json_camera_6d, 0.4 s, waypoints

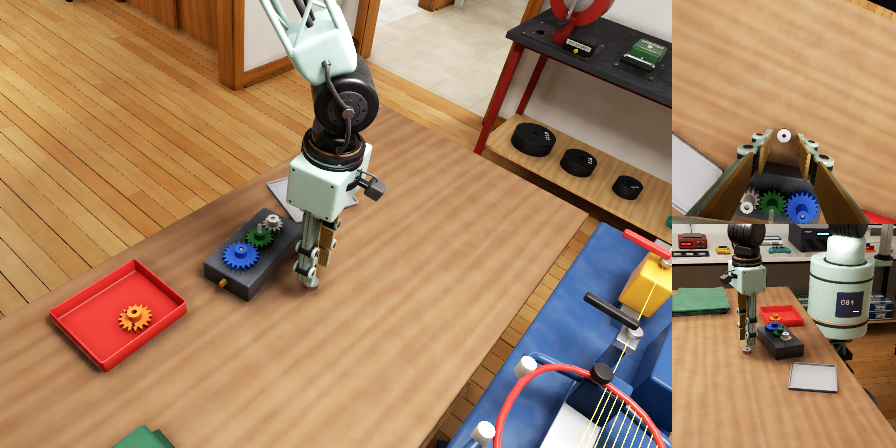R -39 69 900, -14 72 68, -45 57 -69, 44. Camera 736, 13 -72 -68
{"arm": {"position": [-0.039, 0.069, 0.900], "rotation": [0.882, 0.406, -0.241, -0.449, 0.565, -0.692], "gripper": 0.044}}

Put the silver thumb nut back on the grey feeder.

{"arm": {"position": [-0.040, 0.073, 0.904], "rotation": [0.880, 0.402, -0.252, -0.456, 0.569, -0.684], "gripper": 0.043}}
